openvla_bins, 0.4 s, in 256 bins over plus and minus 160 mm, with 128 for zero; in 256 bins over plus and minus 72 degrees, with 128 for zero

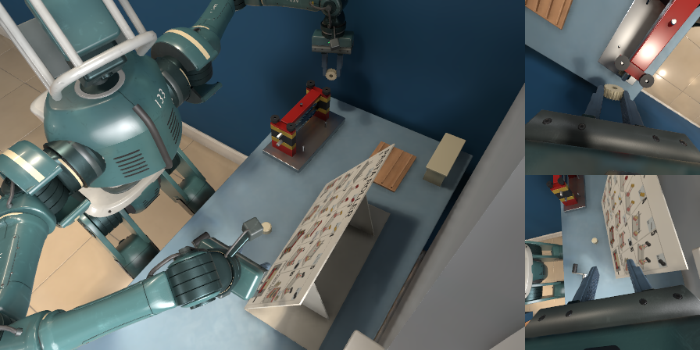R -22 155 728, 33 8 94, 84 43 -33, 50. L 208 -310 1200, 10 69 71, -95 -16 28, 29. Base. Camera 950, -7 -60 -80

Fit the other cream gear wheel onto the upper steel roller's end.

128 128 128 128 128 128 117 125 151 168 129 152 152 47 128 128 128
